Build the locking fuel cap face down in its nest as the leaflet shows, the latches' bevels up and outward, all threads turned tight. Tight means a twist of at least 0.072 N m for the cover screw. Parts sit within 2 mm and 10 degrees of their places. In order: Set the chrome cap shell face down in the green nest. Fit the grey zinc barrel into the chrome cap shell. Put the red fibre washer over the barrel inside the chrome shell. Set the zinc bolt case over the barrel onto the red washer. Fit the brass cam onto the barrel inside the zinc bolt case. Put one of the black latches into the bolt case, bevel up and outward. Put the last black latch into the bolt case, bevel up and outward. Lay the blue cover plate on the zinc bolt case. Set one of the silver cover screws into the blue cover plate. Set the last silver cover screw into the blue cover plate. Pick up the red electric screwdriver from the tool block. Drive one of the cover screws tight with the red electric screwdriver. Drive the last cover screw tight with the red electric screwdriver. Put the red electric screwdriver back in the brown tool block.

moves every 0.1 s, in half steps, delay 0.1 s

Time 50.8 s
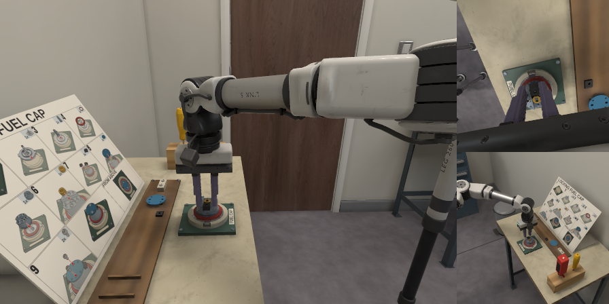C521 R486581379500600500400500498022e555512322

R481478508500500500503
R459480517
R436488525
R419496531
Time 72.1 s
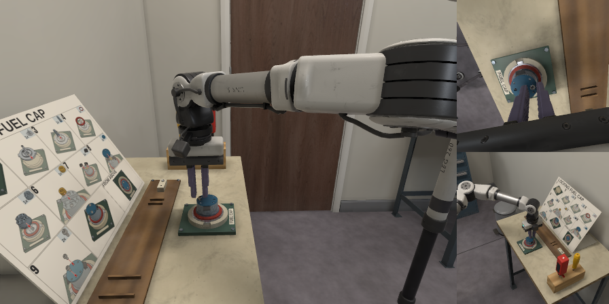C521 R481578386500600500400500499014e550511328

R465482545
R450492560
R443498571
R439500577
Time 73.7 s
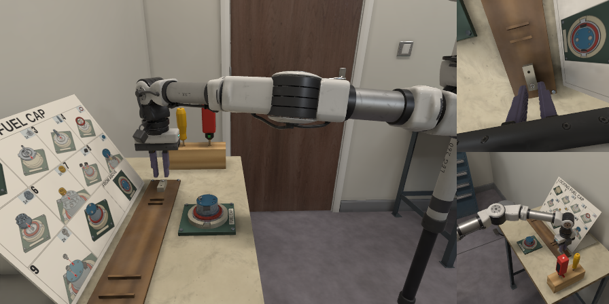C521 R451587424500600500400500498018e528524377

hold
R501510502
R504518503
R504520503
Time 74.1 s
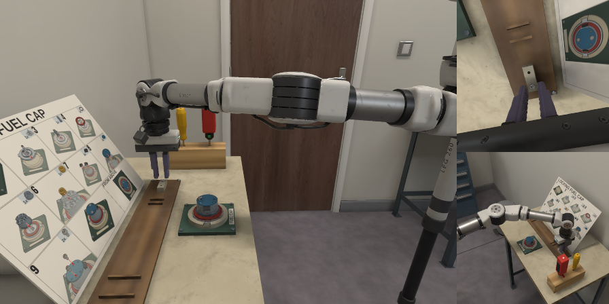C521 R452589424500600500400500498018e528525376

R501516502
hold
hold
R499500498498500501482
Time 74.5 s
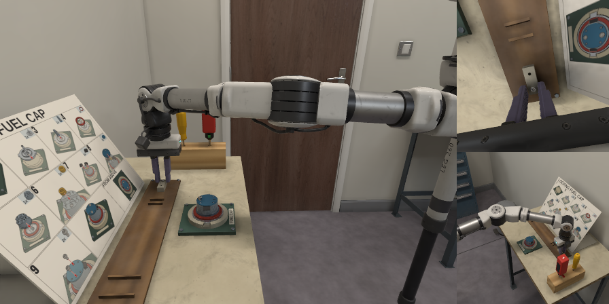C521 R452591425500600500400500498018e528526376

hold
R500500500
hold
hold
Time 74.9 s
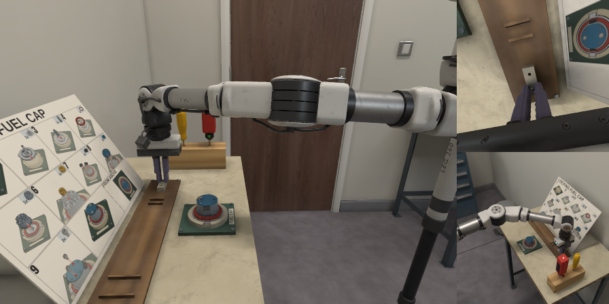C521 R452591425500600500400500498008e528526376

hold
R500496500
R500480500
R500462500
R506440494
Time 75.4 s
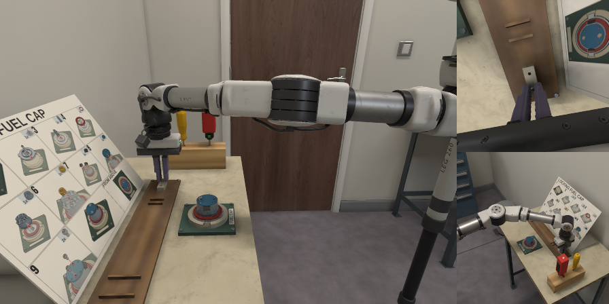C521 R452588425500600500400500498008e528524376

R515428485
R531436468
R547456452501500497500
R560478439
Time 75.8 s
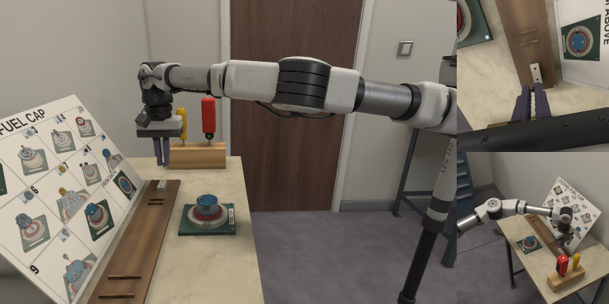C521 R457575420499600499400499498008e531515365

R571494429
R577500423
R577502423
R575502424
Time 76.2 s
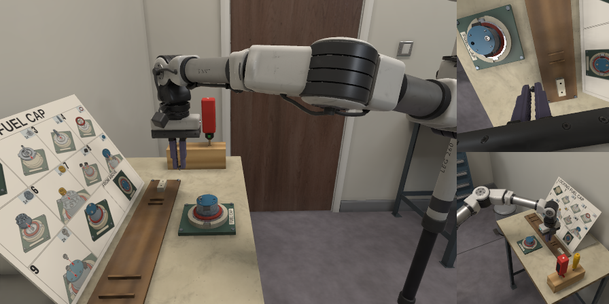C521 R472573404499600500400499498008e541510342

R573502428e557492416
R564506437501502497500
R552510448
R536516465
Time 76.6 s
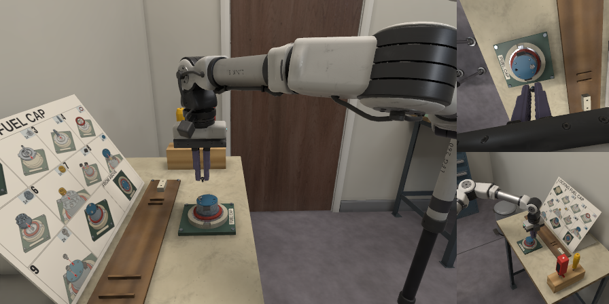C521 R486573390500600500400500499008e552508327

R521520480
R511518490
R503510496
R500504500
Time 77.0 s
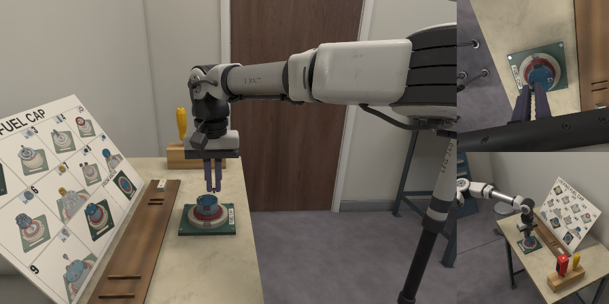C521 R490577386500600500400500499008e555509324

hold
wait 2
R500502500
R500506500
R498510501
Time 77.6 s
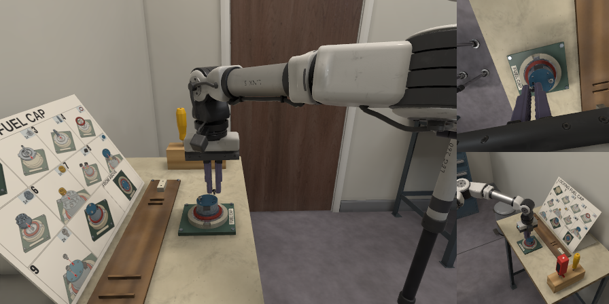C521 R490577386500600500400500499008e554509324

R498510501
R500510500
R502510499
R500510500
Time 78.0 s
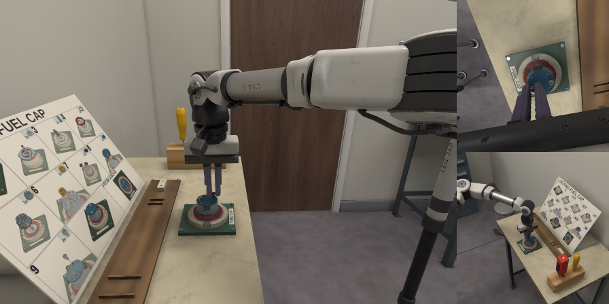C521 R490580386500600500400500499008e554510324

R499510498
R500508500
hold
hold
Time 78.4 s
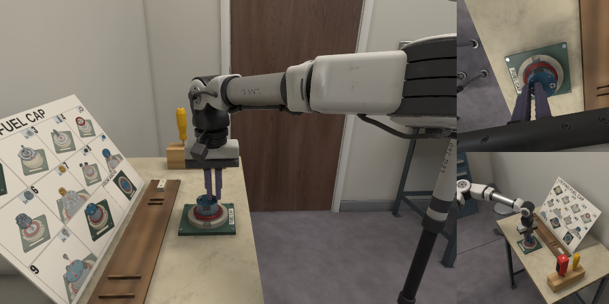C521 R490581386500600500400500499008e554511324

R500500500501500502510
R500500500501500502506
hold
hold
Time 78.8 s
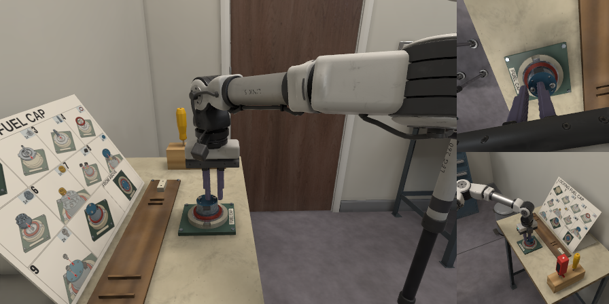C521 R490581386500600500400500499018e554511323

R500490500
R498470501
R499448514500510500540
R496432536500526500540
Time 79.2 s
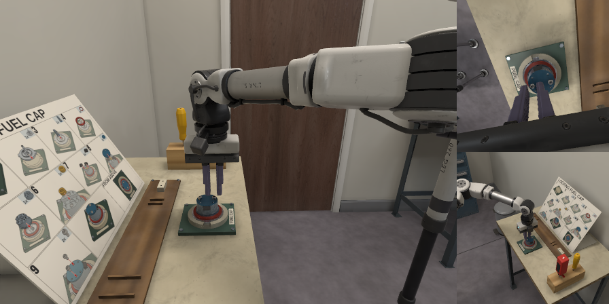C521 R490575387500600500400500502014e554508324

R493428560500544500540
R491432582499558498540
R490440593499568498533
R490442596500570500500
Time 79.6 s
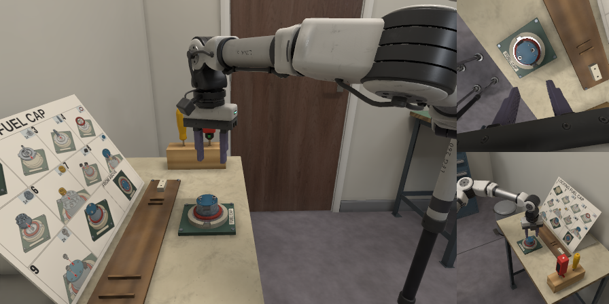C521 R488560403500600500409500542054e547504335

R490442596500570500500
R490444596500570500500
R490444596500570500500
R490444596500570500500
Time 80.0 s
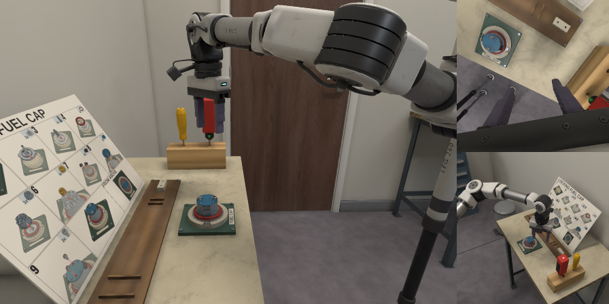C521 R486548424500600499442501582064e539502352

R491444598503568501500
R490450600503562501500
R490460600500552500500
R491472602498542501500
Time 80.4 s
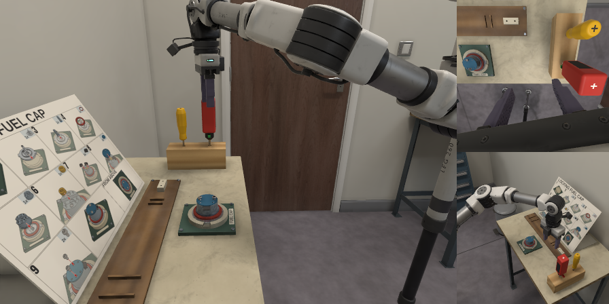C521 R484537445500600500485500599064e535500374

R490484593501528502500
R492494579501512502500
R493502560501504502500
R496504543
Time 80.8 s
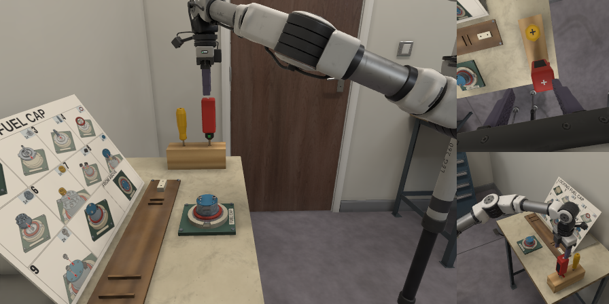C521 R483535463500600500498500600064e534500392

R497502524
hold
hold
hold
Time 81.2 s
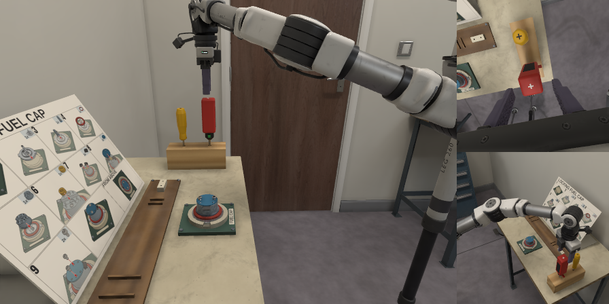C521 R482536466500600500498500600064e534501396

R500500500
R500502500500500500492
R503514496
R505530493499500498500
R505548493
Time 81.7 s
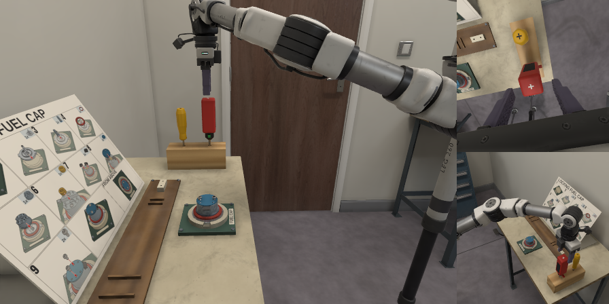C521 R483538465500600500499500600059e534502394

R503560496
R500562500
R501554502
R500540500
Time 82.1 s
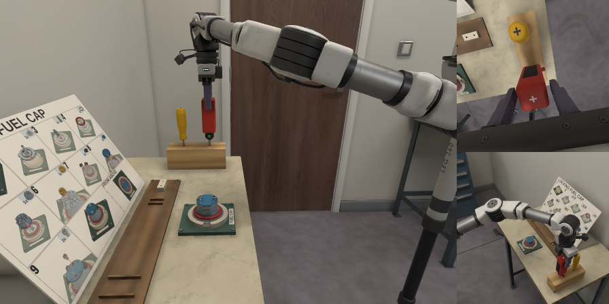C521 R483550465500600500498500600056e532507390

R500526500
R500512500
R500504500
hold
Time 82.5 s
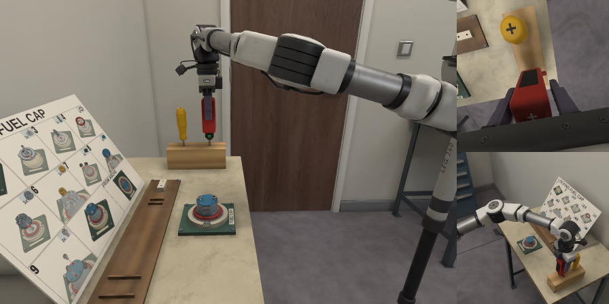C521 R483555465500600500498500600056e531509389

R500500500500500500460
R500500500500500500460
R500500500500500500460
R500500500500500500460
R500500500500500500490
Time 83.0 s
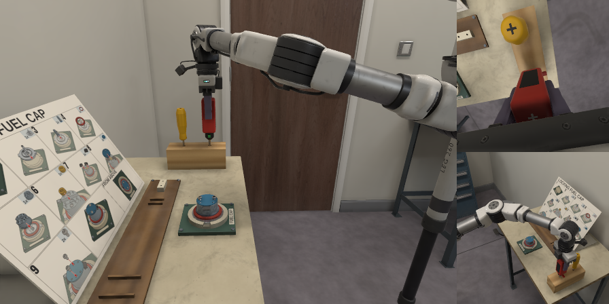C521 R483555465500600500498500600042e531509389

R500500500500500500490
R500498500500500500490
R500482500
R500462500
R501434502
R502414499
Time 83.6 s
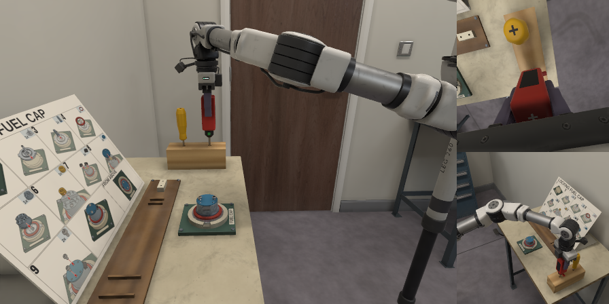C521 R483550465500600500498500600042e532506391

R500412491
R502426478
R505450450
R507470424
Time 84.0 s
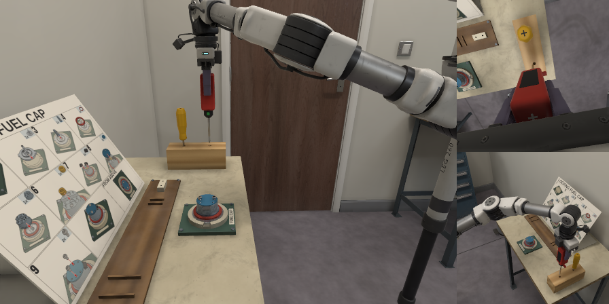C521 R484533461500600500499500600042e535499389

R507486401
R511494392e507500397
R512498390
R510500391
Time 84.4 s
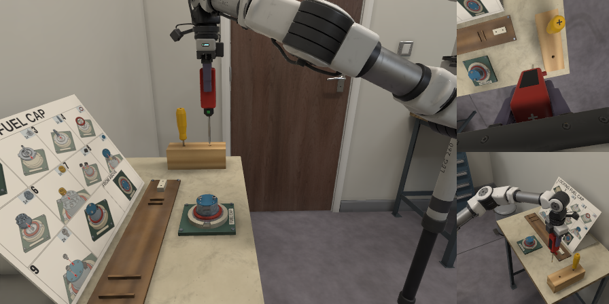C521 R485530440500600500499500600042e537498367

R510500391
R512498390
R512498390
R510498391
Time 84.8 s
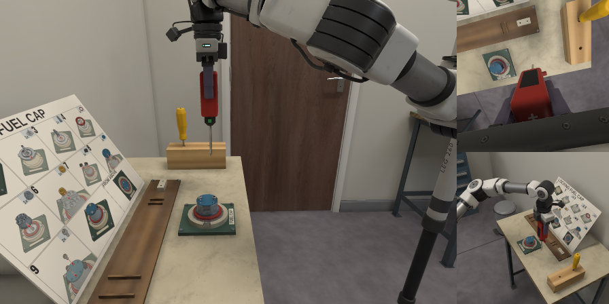C521 R488531417500600500499500600042e543498347

R509500393
R509502398
R510510411499500498500
R508518430
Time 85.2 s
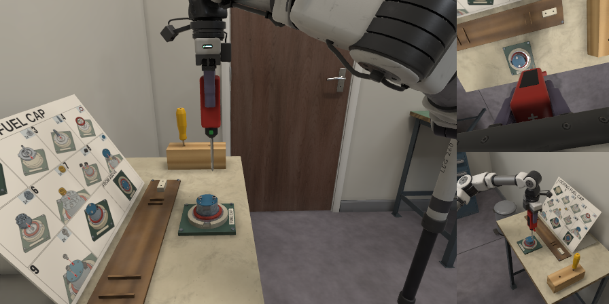C521 R489531394500600500498500600042e552500332

R504526457
R500528479
R501520493
R502508499
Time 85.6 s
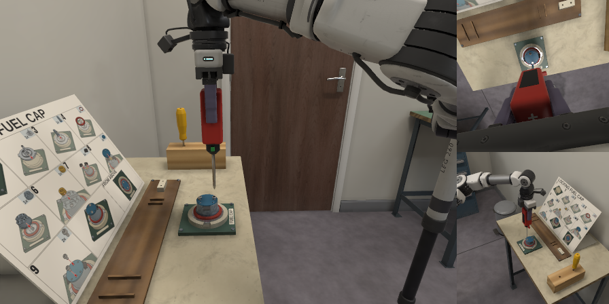C521 R490537386500600500499500600042e554503327

hold
R500498500
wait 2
R500500500
R498504501
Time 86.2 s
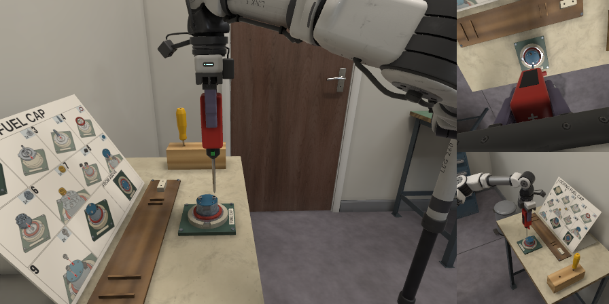C521 R490538386500600500499501600042e554503327

R497508504
R497508504
R498510501
R500510500
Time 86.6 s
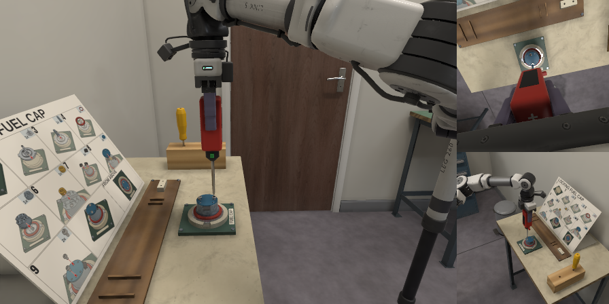C521 R490540386500600499498501600042e554504327

R502510499
R500510500
R498512501
hold
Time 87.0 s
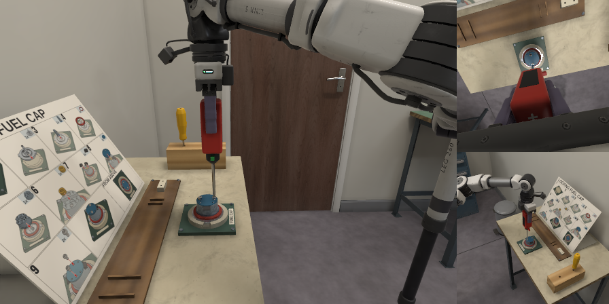C521 R490541386500600499498501600042e554504327

R498510501
hold
hold
R499510498
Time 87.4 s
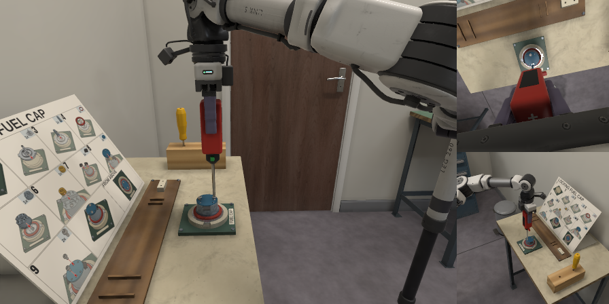C521 R490541386500600499498501600042e553504327

hold
hold
R498510501
hold
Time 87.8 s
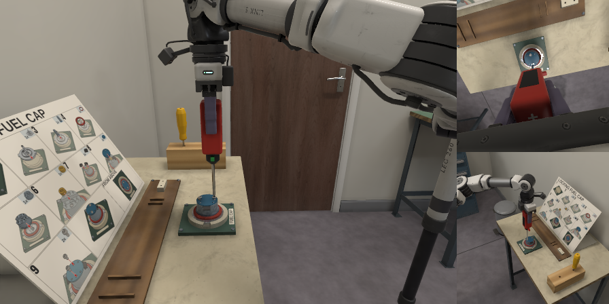C521 R490541386500600499498501600042e554504327

hold
hold
hold
R500510500
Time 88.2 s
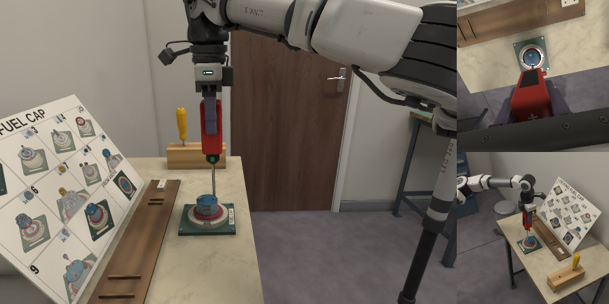C521 R490541386500600499498501600042e554504327

hold
hold
R497510499
hold
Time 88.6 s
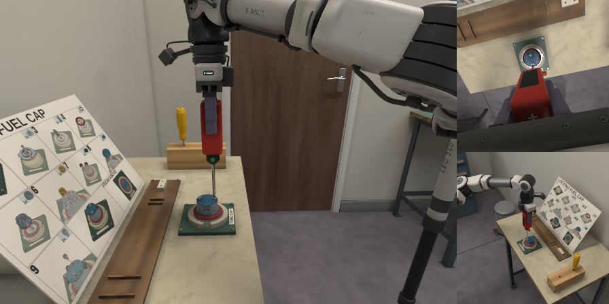C521 R490541386500600499498501600042e554505327

hold
hold
R500512500
hold
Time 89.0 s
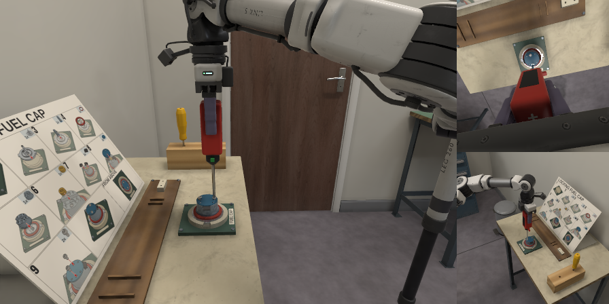C521 R490542386500600499498501600042e554505327

R498510501
hold
hold
hold
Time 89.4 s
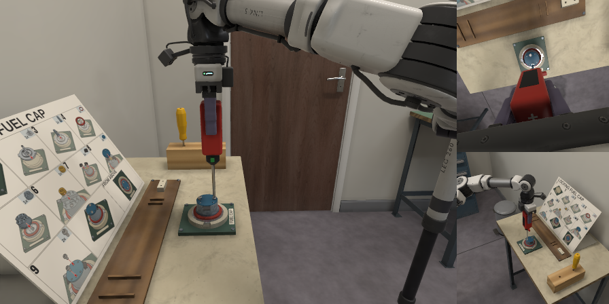C521 R490542386500600499498501600042e553505327

R499510498
hold
hold
R498510501
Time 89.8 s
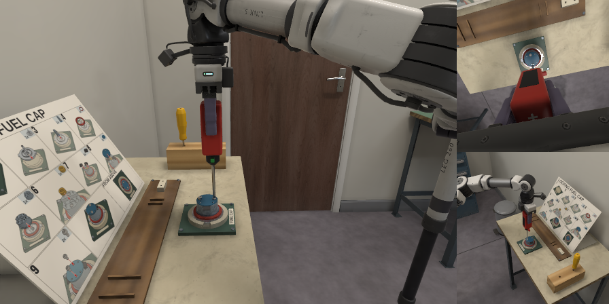C521 R490542386500600499498501600042e554505327

hold
hold
hold
R500512500
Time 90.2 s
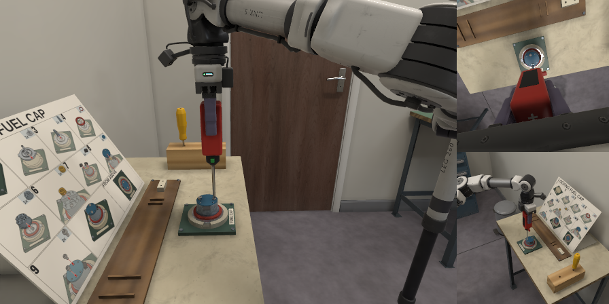C521 R490542386500600499498501600042e553505327

hold
R497510499
R497510499
hold
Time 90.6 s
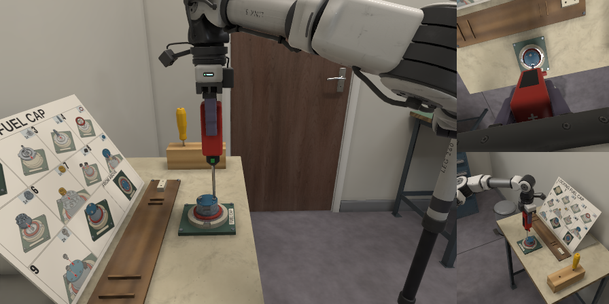C521 R490542386500600499498501600042e553505327

hold
hold
R498512501
hold
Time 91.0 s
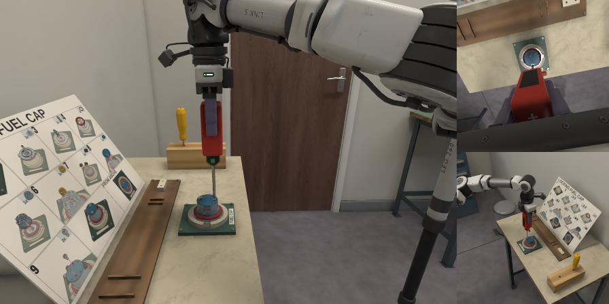C521 R490542386500600499497501600042e554505327

hold
R497510499
hold
hold
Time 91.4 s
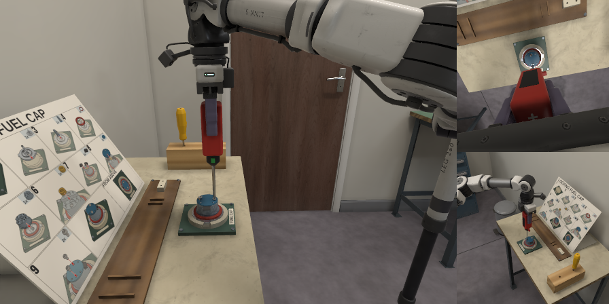C521 R490542386500600499496501600042e554505327

R498512501
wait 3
R497510499500496500500
R497508499500490500500
R498504501501490502500
